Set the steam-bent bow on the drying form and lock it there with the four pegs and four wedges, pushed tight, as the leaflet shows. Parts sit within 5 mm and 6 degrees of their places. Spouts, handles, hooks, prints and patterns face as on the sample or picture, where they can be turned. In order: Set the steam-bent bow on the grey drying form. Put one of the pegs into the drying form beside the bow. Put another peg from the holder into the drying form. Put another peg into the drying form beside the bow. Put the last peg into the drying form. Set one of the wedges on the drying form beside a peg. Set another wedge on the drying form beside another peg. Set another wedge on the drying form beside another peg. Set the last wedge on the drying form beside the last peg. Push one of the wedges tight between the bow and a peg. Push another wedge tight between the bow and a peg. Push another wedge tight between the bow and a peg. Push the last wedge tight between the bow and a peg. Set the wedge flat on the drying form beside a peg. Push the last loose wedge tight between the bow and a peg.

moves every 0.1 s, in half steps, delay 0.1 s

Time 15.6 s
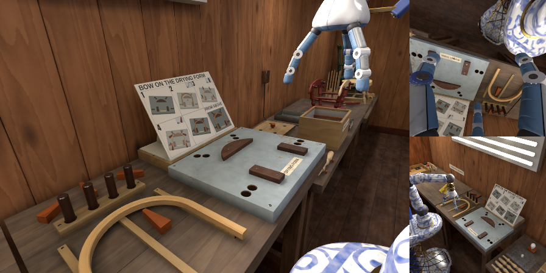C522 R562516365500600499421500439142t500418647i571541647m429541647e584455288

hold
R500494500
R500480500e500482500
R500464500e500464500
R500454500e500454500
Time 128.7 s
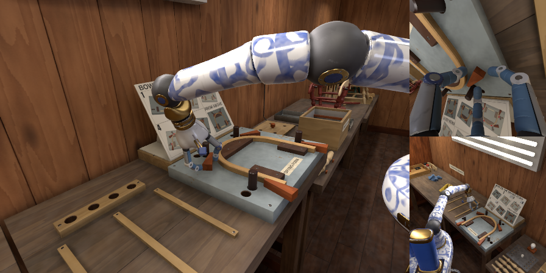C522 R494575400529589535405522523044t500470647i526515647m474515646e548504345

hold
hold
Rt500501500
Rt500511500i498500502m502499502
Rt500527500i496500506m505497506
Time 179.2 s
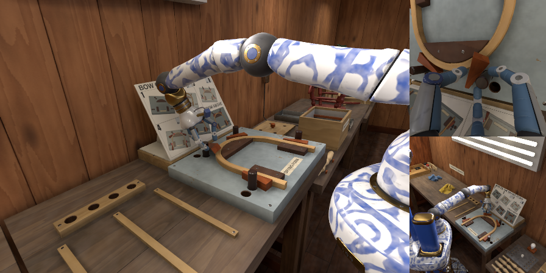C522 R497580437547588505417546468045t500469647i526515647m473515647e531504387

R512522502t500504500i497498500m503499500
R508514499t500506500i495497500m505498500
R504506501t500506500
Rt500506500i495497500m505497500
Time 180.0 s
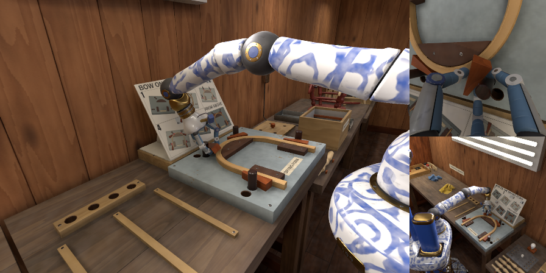C522 R499583437547588505417546468031t500473647i517511647m481511647e531503388

Ri498498499m502499500
Rt500506498i495496497m508495498
Rt500511496i491493494m513493495
Rt500513495i488492493m512492494
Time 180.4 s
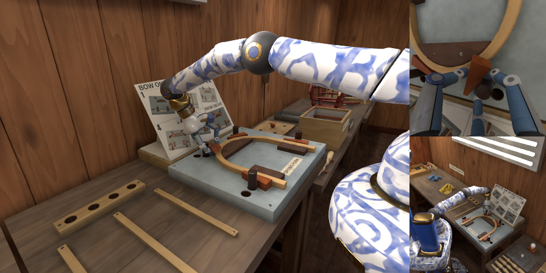C522 R499583437547588505417546468025t500473647i514510646m485510646e531503388

Ri489491494m508494495
R500496500t500513495m508493495
R504486501m507494496
R506474503502502500500t500512496i492491495
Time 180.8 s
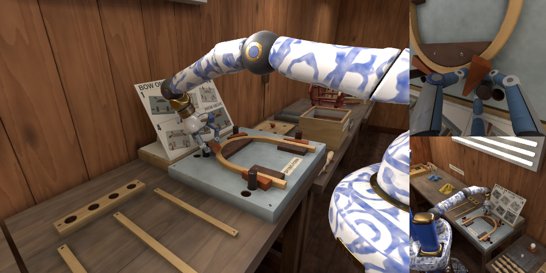C522 R499582437547588505417546468021t500474647i511509645m488509645e532502388

R510460504507506505500i494490495m505493497
R512450502510514512500
R509444493516526523500t500513495i496489496m501493498
R503448480521536532500
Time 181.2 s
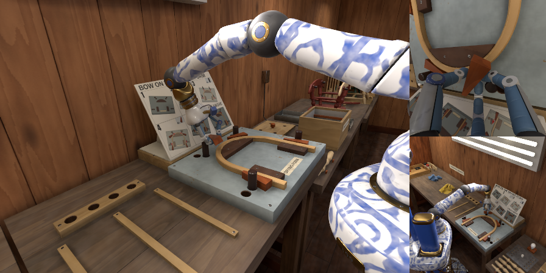C522 R501573437540591508411541481019t500473647i510508645m489508644e537488386

R494464454522544538500i498489497
R485480435520546540500
R478494423518546539500i499489497m500493499
R482508428514542537500
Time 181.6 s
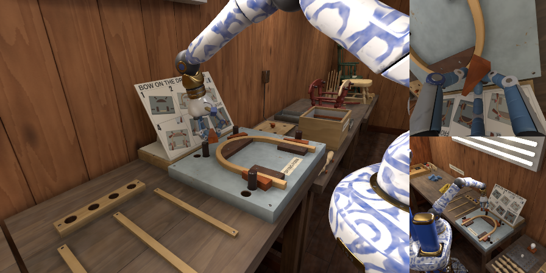C522 R498568426516598514402514516020t500473647i510508645m489508644e545468376

R487530445508532528500
R492546466503520517500
R496546485501510508500t500514494m499492498
R499534496
